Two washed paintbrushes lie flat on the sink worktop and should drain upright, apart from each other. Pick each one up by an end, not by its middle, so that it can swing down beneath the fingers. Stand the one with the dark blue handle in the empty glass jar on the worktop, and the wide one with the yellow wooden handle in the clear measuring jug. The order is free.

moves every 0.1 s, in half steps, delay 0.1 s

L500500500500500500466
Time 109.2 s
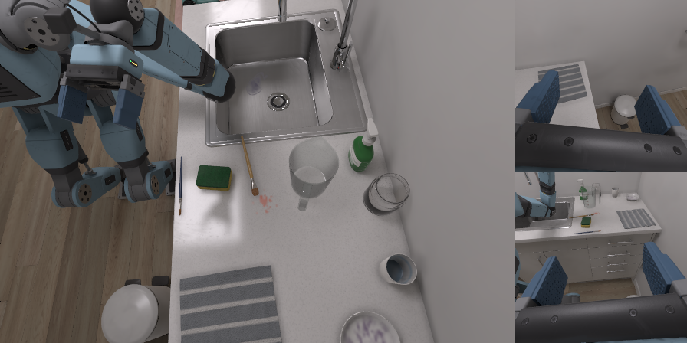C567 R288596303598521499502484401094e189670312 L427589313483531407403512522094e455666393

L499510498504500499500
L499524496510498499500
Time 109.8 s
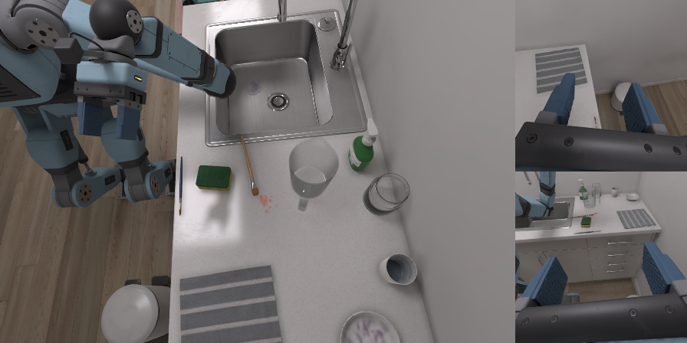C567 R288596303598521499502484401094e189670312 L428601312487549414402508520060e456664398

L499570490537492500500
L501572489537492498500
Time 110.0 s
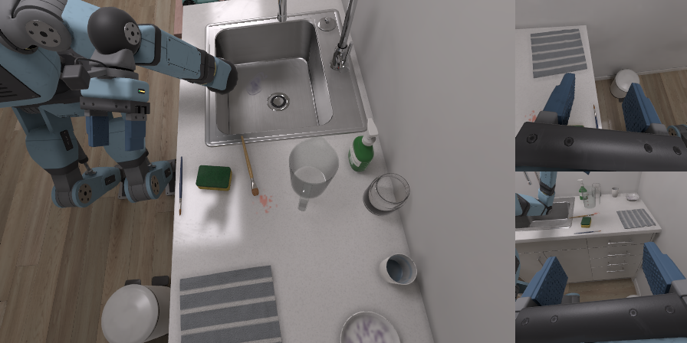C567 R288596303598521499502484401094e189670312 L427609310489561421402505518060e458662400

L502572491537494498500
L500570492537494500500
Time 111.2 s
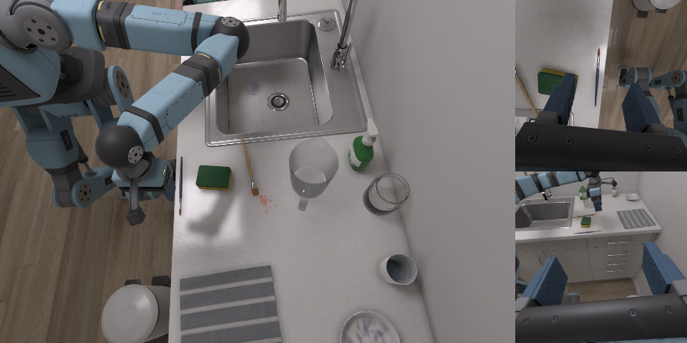C567 R288596303598521498502484401094e189670312 L428655305498600494400498500060e469633397

L498568494535494499500e489528451
L499564496535492499500e489520453
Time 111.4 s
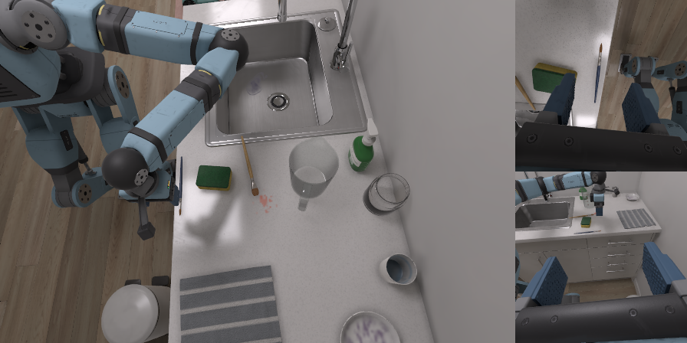C567 R289596303598521499502484401094e189670312 L428663305498600508400498497060e467637391

L497560497535492499500e490518455
L499556496531494500500e489516459
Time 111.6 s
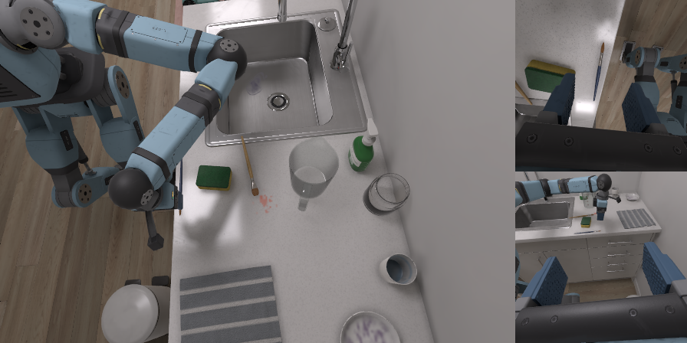C567 R288596303598521498502484401094e189670312 L427670304498598521400499494060e466639386

L499550498525496499500e492510471
L500544500516496500500e495502483
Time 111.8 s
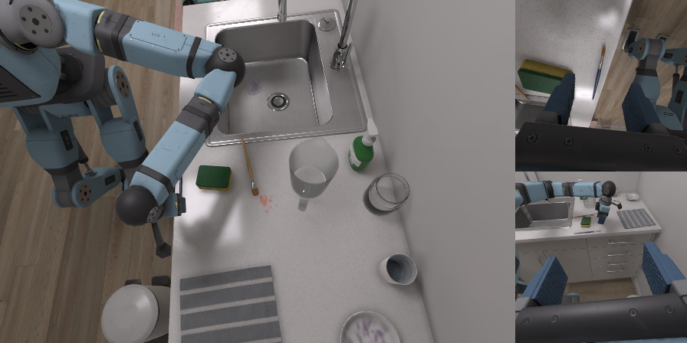C567 R289596303598521498502484401094e189670312 L427676304497595531400500492060e465640382

L500530500e498500492
L500512500502500499500e502496499
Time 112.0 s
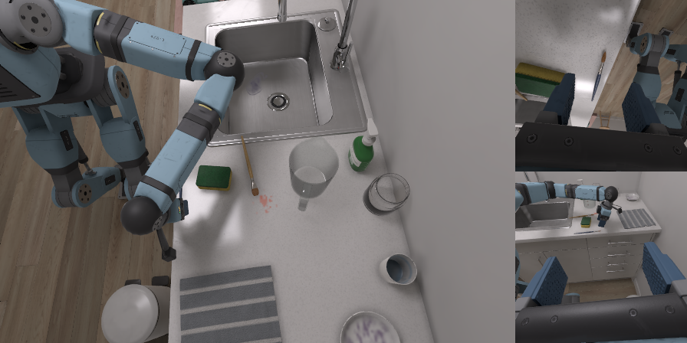C567 R288596303598521499502484401094e189670312 L427679304497594534400500491060e465640381

Le502496501
hold
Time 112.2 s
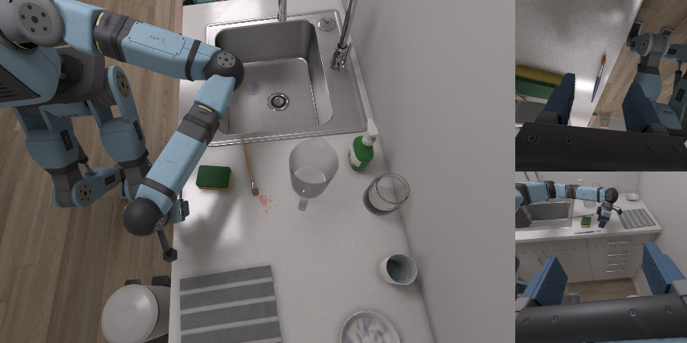C567 R288596303598521499502484401094e189670312 L427679304497594534400500491060e465639381

L498500501500500500466
L498506507
